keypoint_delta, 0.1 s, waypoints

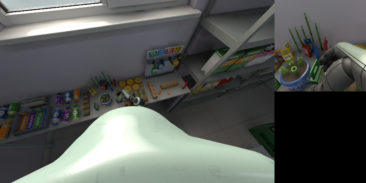R -181 771 372, -74 67 -10, -13 1 99, 46, tips 19 23 148, 31 88 150, 8 88 150, -14 49 72. Base. Camera 1679, 0 87 50, 100 0 0

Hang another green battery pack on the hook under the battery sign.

R544477508487501545509500517t501506500i500497500m500497499r500500499 B500500500
